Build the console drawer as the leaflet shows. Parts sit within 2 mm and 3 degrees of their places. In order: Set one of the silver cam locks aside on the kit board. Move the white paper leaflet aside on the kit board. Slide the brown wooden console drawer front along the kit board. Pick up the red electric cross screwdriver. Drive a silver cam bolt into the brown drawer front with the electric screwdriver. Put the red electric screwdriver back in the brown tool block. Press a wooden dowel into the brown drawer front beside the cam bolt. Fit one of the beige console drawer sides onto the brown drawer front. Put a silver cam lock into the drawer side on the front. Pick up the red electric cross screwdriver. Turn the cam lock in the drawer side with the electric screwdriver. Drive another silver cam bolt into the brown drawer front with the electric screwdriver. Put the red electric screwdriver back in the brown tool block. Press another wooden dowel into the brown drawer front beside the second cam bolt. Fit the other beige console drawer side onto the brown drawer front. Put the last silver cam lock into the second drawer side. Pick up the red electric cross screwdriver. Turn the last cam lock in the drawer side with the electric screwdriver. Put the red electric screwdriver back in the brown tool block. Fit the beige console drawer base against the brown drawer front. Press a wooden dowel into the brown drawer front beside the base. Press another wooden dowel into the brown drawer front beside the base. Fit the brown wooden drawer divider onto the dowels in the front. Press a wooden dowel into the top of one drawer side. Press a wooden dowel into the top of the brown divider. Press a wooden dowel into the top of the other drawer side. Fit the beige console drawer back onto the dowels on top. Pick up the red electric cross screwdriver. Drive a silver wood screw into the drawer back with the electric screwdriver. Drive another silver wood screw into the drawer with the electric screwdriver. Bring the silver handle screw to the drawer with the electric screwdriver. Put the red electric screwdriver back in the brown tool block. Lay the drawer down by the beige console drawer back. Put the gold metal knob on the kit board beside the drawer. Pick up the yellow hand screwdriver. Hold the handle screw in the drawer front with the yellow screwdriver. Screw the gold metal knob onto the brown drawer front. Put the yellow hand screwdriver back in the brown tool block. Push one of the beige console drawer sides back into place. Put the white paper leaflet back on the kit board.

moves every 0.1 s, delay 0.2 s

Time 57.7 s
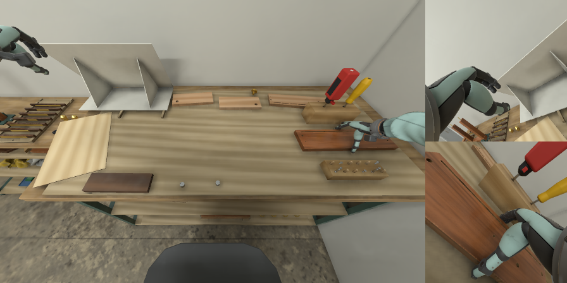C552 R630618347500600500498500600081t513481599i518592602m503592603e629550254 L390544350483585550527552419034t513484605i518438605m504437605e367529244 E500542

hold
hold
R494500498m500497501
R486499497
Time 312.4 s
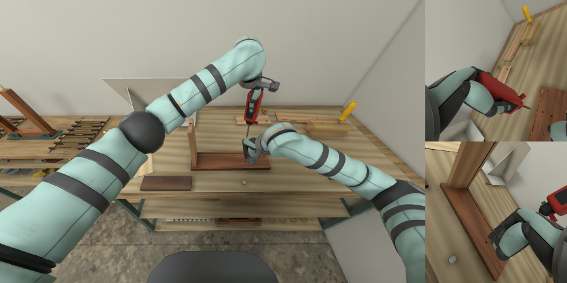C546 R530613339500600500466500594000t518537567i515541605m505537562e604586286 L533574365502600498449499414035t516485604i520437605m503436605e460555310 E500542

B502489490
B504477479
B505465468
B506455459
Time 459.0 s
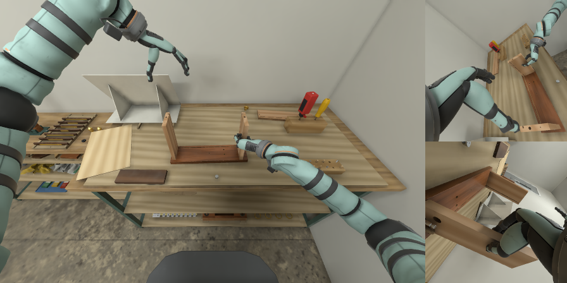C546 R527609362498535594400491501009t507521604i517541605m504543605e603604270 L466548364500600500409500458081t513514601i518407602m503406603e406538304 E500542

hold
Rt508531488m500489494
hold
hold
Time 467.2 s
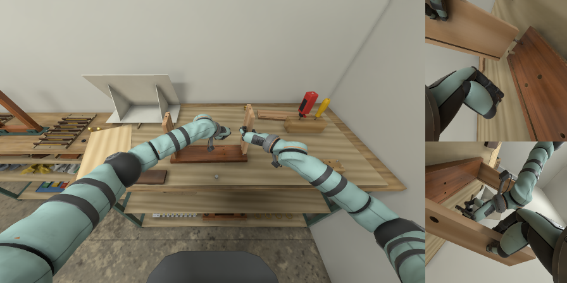C546 R531601364495529596401483500009t507521604i518541605m504543605e606601270 L509630381492592539408508461000t518463568i515460605m505464562e438584305 E500542

R498500498
R499500499
hold
R499500499
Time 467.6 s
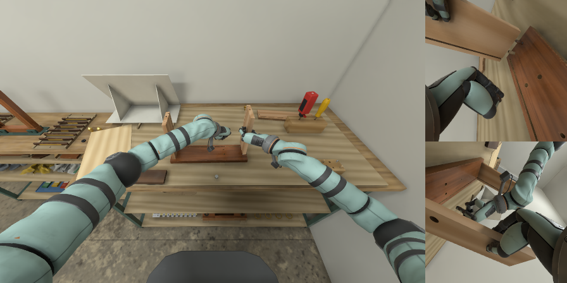C546 R531602364495529596401483500008t507521604i518541605m504543605e606602270 L509630381492592539408508461000t518463568i515460605m505464562e438584305 E500542

hold
hold
hold
R499499498
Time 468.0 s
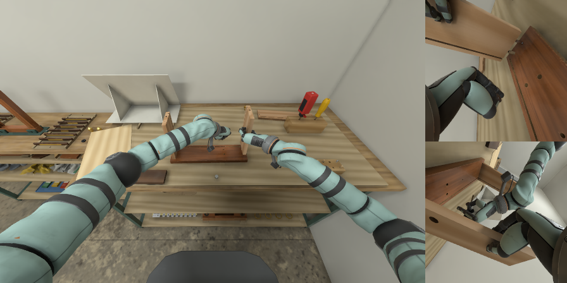C546 R531603364495529596401483500008t507521604i518541605m504543605e605602269 L509630381492592539408508461000t518463568i515460605m505464562e438584305 E500542

R499500498
R499501499
R499501499
R499501499
R499501499
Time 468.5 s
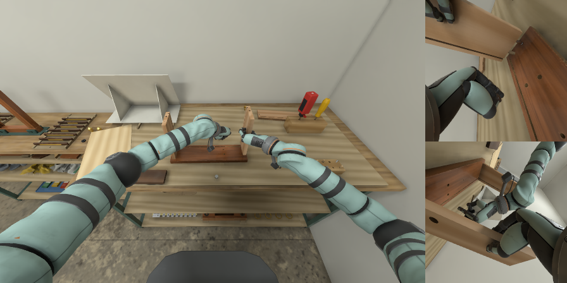C546 R531604364495529596401483500008t507521604i518541605m504543605e605602269 L509630381492592539408508461000t518463568i515460605m505464562e438584305 E500542

R499501499
R498501499
hold
hold
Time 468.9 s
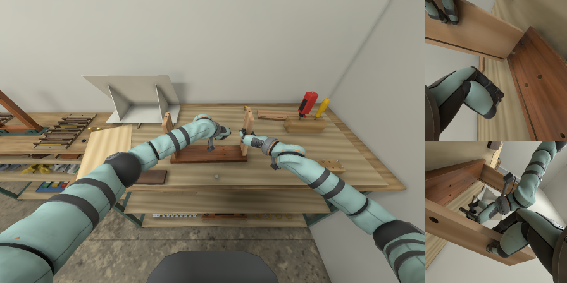C546 R531605364495529596401483500008t507521604i518541605m504543605e605602269 L509630381492592539408508461000t518463568i515460605m505464562e438584305 E500542

hold
R499500499
R499501499
R499502499t508530489
R499502499
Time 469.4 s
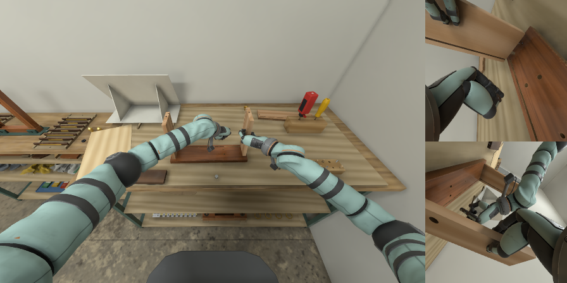C546 R531605364495529596401483500008t507521604i517540605m504543605e605603269 L509630381492592539408508461000t518463568i515460605m505464562e438584306 E500542

hold
hold
R499498499
hold
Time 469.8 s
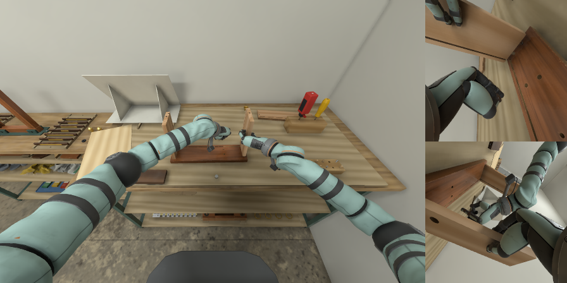C546 R531606364495528596401483500008t506521604i517540605m504543605e605603269 L509630381492592539408508461000t518463568i515460605m505464562e439584306 E500542

hold
hold
R499498499
hold
hold
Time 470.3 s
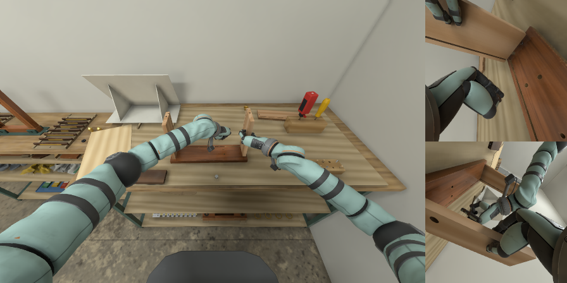C546 R532606364495529596401483500009t507521604i518541605m504543605e605602269 L509630381492592539408508461000t518463568i515460605m505464562e438584306 E500542

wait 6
Rt504518495i499490495m500493496
Rt500502500i500499500m500499500
Rt500499500i500501500m500501500
Rt500499500i500502500m500502500
Rt501499499i500502499m500502499
Rt501499500i500506501m500503500
Rt503496500i500516500m500511500
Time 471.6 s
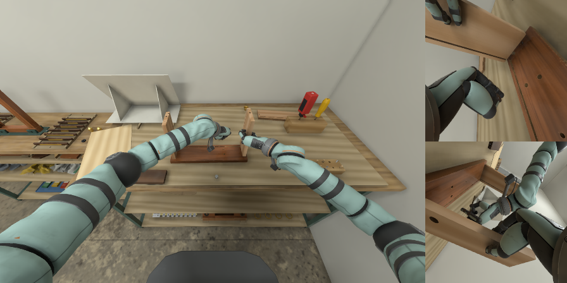C546 R532606364495529596401483500013t506517604i518541605m503545605e605602269 L509630381492592539408508461000t518463568i515460605m505464562e439584306 E500542

Rt505496501i500520498m500512501
Rt505498500i500516498
Rt503502500i500507499
Rt502505500i500501501
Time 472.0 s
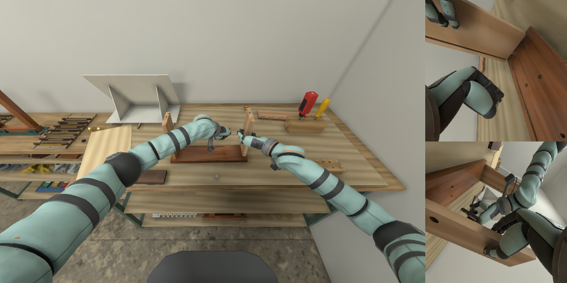C546 R532606364495529596401483500029t510514604i518555605m503555605e605602269 L509630381492592539408508461000t518463568i515460605m505464562e439584306 E500542

Rt501506500
hold
hold
Rt500503500
R498498493t500504500 L500493500500500499500
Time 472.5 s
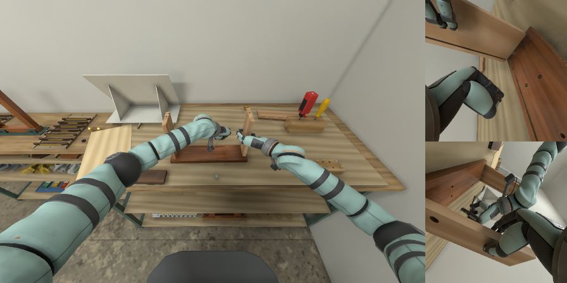C546 R532606364495529596401483500028t512518604i518559605m503558605e605602269 L509630381492592539408508461000t518463568i515460605m505464562e438584306 E500542

R498499481 L503481503500499498500
R498495471t501504500 L506469506500499497500
R498485465 L509459508500499496500
R499473468t502505499 L510453509499499495500
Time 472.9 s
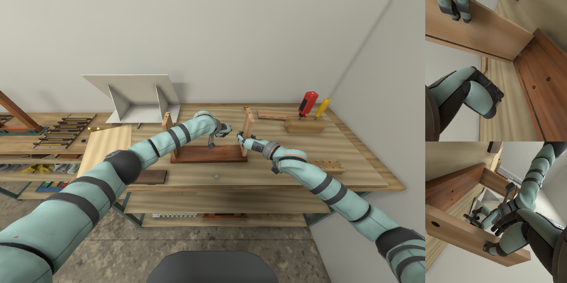C546 R532605357495529596401483500028t512518605i518559605m503558605e606605263 L511623383494592539409511460000t518463568i515460605m505464562e439581307 E500542

R499463478t500501500 L510451508498499494500
R498468485t500499500 L510451506497499494500
R498489487 L510451503495501493500
R499503489 L511451498494503492500
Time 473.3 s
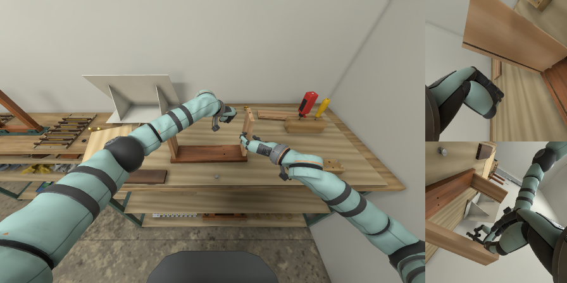C546 R531594347495529596401483500024t513522604i518559605m503558605e609604260 L516606387500593536410516459000t518463568i515460605m505464562e443574310 E500542

R499504493t500499500 L512453492492505491500
L512458486490508491500
L513466482490510491500
L514474479490511491500
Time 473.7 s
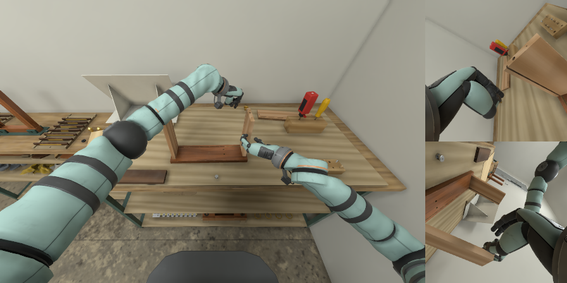C546 R531594344495528596401483500025t513521605i518559605m503558605e609605258 L521585385513596525410522462000t518463568i515460605m505464562e447563312 E500542

L514481477491512492500
R499498499 L514487476492513493500
L514494477492513493500
L511502481494510495500
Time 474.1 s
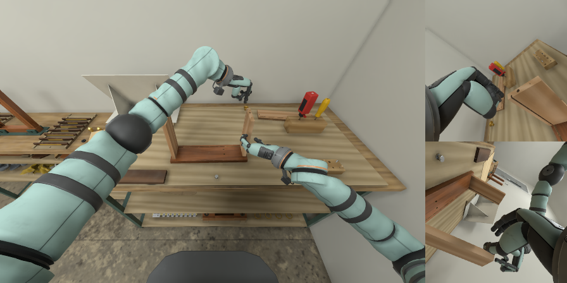C546 R531594344495529596401483500025t513520605i518559605m503558605e609605258 L529575375528596508408529474000t518463568i515460605m505464562e452558312 E500542

L505512489497505498500
L500518495499502499500
L498518498
L498513498
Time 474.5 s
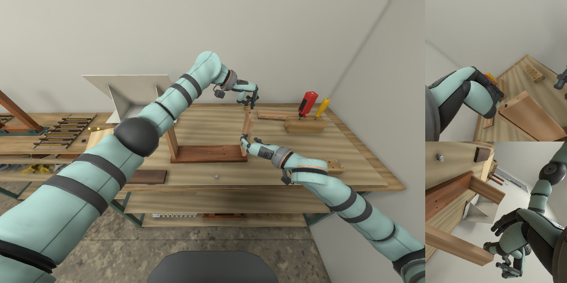C546 R531594344495529596401483500025t513520605i518559605m503558605e609605258 L533579369534594497407533483000t518463568i515460605m505464562e455560311 E500542

hold
hold
hold
L498500499
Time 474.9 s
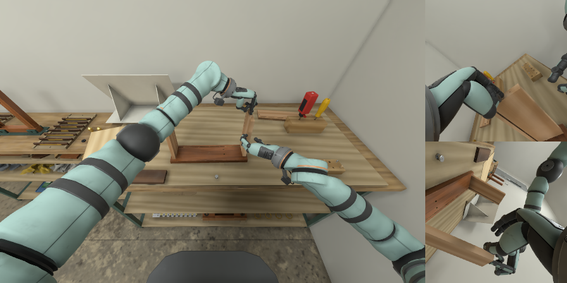C546 R531594344495529596401483500025t513520605i518559605m503558605e609605258 L533584369534594497407533483000t518463568i515460605m505464562e455564310 E500542

L498503499
L499504499
L499507499
L499509499
L499510499
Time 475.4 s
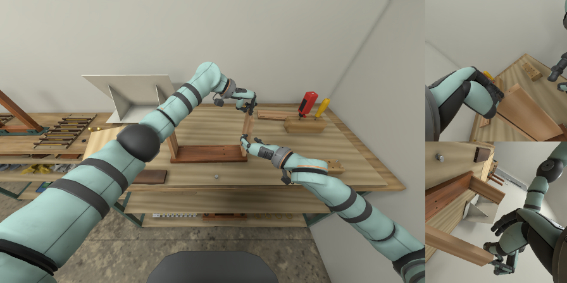C546 R531594344495528596401483500025t513520605i518559605m503558605e610605258 L533584369535594497407534483000t518463568i515459605m505464562e455565310 E500542

L499511499i499501500
L499512499
L500512499i500502499
L500513500i500503499
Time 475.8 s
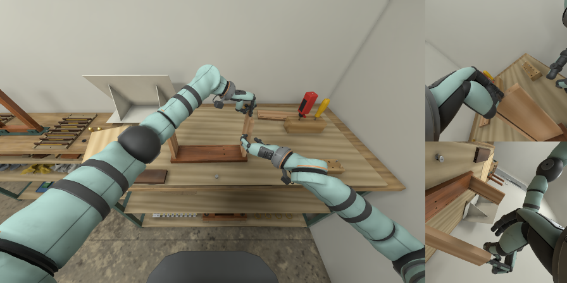C546 R531594344495528596401483500025t513520605i518559605m503558605e610605259 L533586369535594497408534483000t518463568i514458605m505464562e456565311 E500542

L500513500i500503499
L501513500i501505498
L501514500i500505499
L501514500
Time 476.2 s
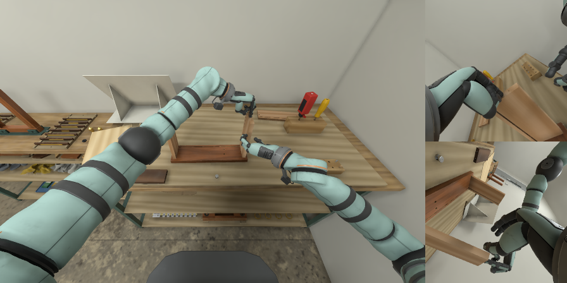C546 R531594345495528596401483500025t513520605i518559605m503558605e610605259 L533587370536593497408535483000t518463568i514457606m505464562e456566311 E500542

L501514500
L501514500
hold
L500514500
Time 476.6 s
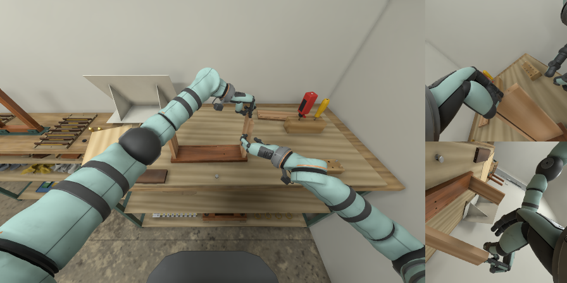C546 R531594345495528596401483500025t513520605i518559605m503558605e610605259 L533587370536593497408535483000t518463568i514458605m505464562e456567311 E500542

Li500504499
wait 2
L501515500i501505498
L501516501i501506498
L501517501i501507497
L501518501
Li501508497
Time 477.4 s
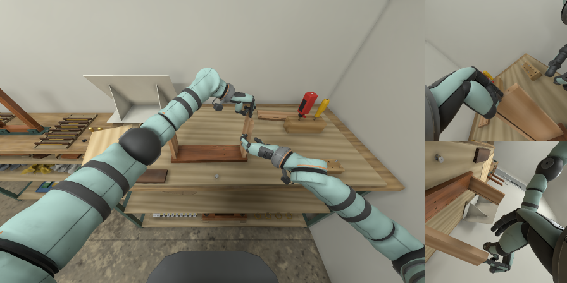C546 R531594345495528596401484500025t513520605i518559605m503558605e610605260 L533587370536593497408535483000t518463568i514457605m505464562e456567311 E500542

Li501509497
hold
hold
L501513501
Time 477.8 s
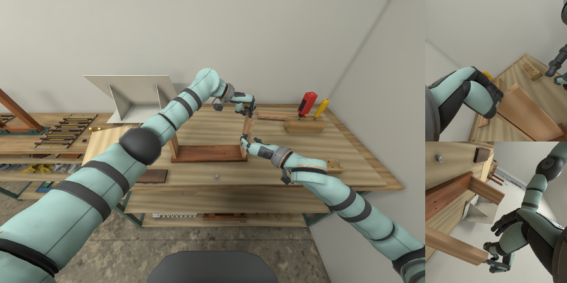C546 R531594345495528596401483500025t513520605i518559605m503558605e610605260 L533587370537593497408536483000t518463568i514457605m505464562e456567311 E500542

L500509500i501508497
L500508500
Li501508497
hold
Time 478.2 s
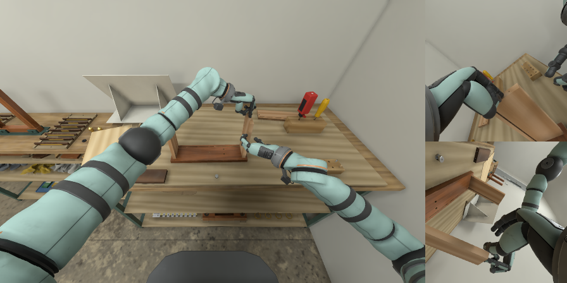C546 R531594345495528596401483500025t513520605i518559605m503558605e610605259 L533587370536593497408535483000t518463568i514459605m505464562e455566311 E500542

hold
Rt500499500i500501501
Rt500493501i499509502m500493495
Rt500482501i498520501m501484481 Li501506498
Rt500474499i496526498m501480466
Rt500476498i496521497m501487465
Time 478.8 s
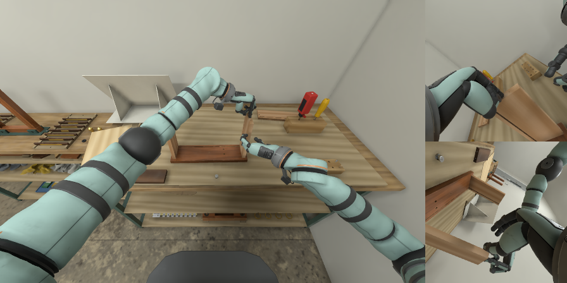C546 R531594344495528596401483500027t513519605i517561606m503556604e609605259 L533587369535594497408534483000t518463568i514460604m505464562e455566311 E500542

Ri498512497m500495476
Rt500492498i499504498m501499490 Li501505498
Rm501500496
hold
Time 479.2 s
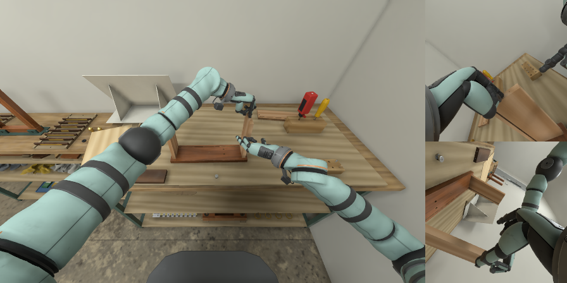C546 R531594344495528596401483500058t513492604i513588604m505537566e609605259 L533587369535594497408534483000t518463568i515460604m505464562e455566311 E500542

Rm500500499
Rt500504501i499499500
R494496499497503501500t500510500i499494498
R489492498492507503500t500514495i499489491e476518509
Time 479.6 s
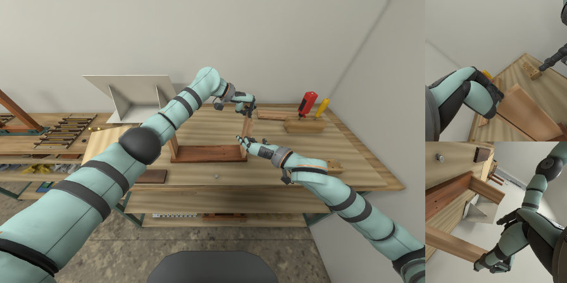C546 R531594344495528596401483500059t513489603i513585605m505537562e609605259 L533587369535594497408534483000t518463568i515461604m505464562e455566311 E500542

R486490498488510504500t500515488i500491489
R485490498487511504500t500512487i501491487
R485492497487511504500t500510491i501491493
R485495497487511504500t501510496i501489496 Li500504498
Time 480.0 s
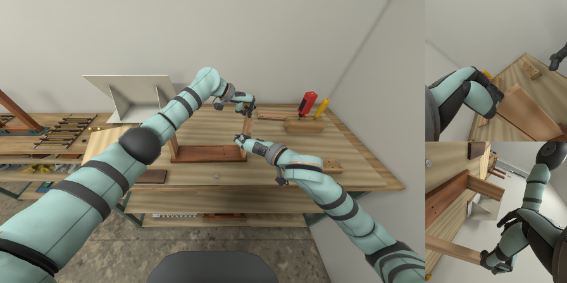C546 R527592344504541591403480513036t513506597i513572597m505537562e601610263 L533587369535594497408534483000t518463568i515461604m505464562e455566311 E500542

R485497498487511504500t501509499
R485500498487511504500t501506499i501495499m500500499
R486504498487511504500t500499500i500498500m500499500 Li500503498
R486506498487511504500t500499500i500498500m500500501
